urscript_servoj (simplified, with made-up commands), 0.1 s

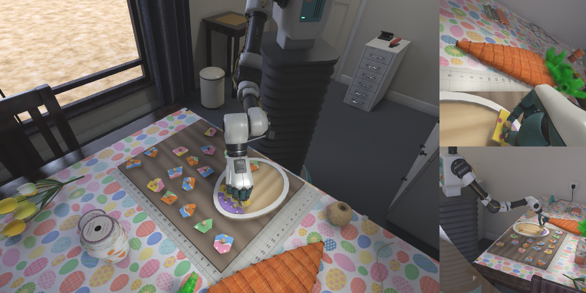R joints 32 14 67 16 -62 -6, 608 -344 82, 0 0 -100, 100 0 0, 2, tips 15 33 124, 16 57 126, 6 44 70, -9 41 62, -21 39 56. Torso joints 395. Base. Camera 1073 -475 723, -73 9 -67, 12 99 0
servoj([0.5576, 0.2425, 1.1642, 0.2754, -1.0771, -0.1093])
rq_move(249)
set_thumb([0.015, 0.033, 0.124])
set_index([0.016, 0.057, 0.126])
set_middle([0.006, 0.044, 0.070])
set_ring([-0.009, 0.041, 0.062])
set_little([-0.021, 0.039, 0.056])
set_torso([0.395])
set_base([0.000, 0.000, 0.0000])

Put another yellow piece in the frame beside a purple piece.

servoj([0.5733, 0.2143, 1.0893, 0.2628, -1.0166, -0.1323])
rq_move(255)
set_thumb([0.016, 0.035, 0.124])
set_index([0.017, 0.054, 0.125])
set_ring([-0.010, 0.041, 0.063])
set_little([-0.021, 0.039, 0.057])
set_base([0.000, 0.000, 0.0002])
